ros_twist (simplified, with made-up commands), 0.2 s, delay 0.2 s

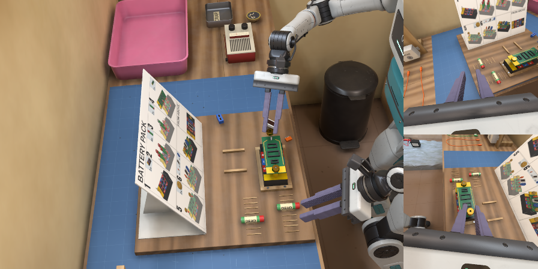R 491 21 136, 19 66 -72, 96 -27 1, 21. L 436 346 193, 73 -16 -67, -21 -98 0, 30. Base. Camera 606 1026 1266, 6 -66 -75, -100 1 -9

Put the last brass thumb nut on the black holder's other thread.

right_twist: {linear: {x: 0.004, y: -0.001, z: -0.004}, angular: {x: 0.00, y: 0.00, z: 0.00}}
right_gripper: {position: 0.000}
left_twist: {linear: {x: 0.000, y: 0.000, z: 0.000}, angular: {x: 0.00, y: 0.00, z: 0.00}}
left_gripper: {position: 0.030}
cmd_vel: {linear: {x: 0.000, y: 0.000}, angular: {z: 0.00}}
